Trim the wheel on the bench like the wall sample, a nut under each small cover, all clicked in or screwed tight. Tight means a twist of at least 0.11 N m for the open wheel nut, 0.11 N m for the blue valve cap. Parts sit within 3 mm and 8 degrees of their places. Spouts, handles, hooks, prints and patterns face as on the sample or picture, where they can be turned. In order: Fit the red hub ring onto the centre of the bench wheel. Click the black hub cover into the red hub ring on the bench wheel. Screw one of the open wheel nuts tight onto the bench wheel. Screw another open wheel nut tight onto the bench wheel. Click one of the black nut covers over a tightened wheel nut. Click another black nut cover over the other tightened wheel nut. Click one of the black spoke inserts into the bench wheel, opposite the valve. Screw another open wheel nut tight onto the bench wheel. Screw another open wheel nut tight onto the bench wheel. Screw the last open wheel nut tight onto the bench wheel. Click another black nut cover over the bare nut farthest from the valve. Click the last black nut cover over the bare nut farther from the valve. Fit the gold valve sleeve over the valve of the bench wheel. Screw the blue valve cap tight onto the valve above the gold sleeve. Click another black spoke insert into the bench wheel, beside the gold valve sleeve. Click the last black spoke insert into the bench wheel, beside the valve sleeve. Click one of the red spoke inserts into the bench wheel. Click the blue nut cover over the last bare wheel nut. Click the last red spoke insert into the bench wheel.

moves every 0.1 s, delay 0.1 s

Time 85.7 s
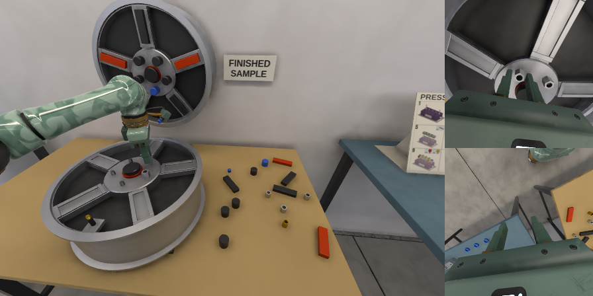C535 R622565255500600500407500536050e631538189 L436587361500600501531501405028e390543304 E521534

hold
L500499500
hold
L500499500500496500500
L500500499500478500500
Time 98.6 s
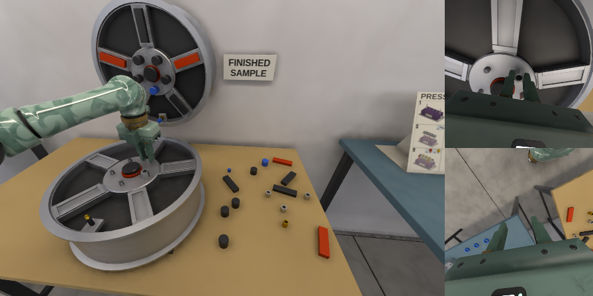C535 R622565255500600500407500536050e631538189 L436587360501600501593500463018e389542304 E521534

L499499500501552501500
L499499500500552501500
L499499500500549501510
L499499500501531500500
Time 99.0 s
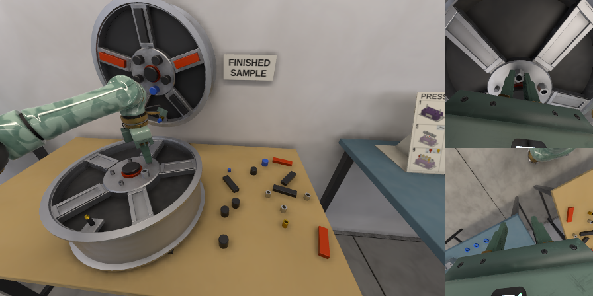C535 R622565255500600500407500536050e631538189 L436587360500600501540501408023e390544304 E521534

hold
hold
hold
hold
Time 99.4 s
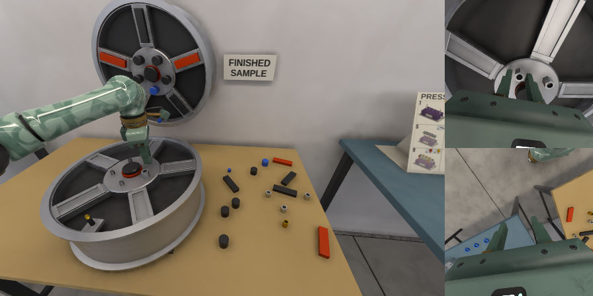C535 R622565255500600500407500536050e631538189 L436587360501600501531501405028e389544304 E521534

hold
L500500500500478500500
L500500500500455500500
L500499500500448500500
L500499499500448500500
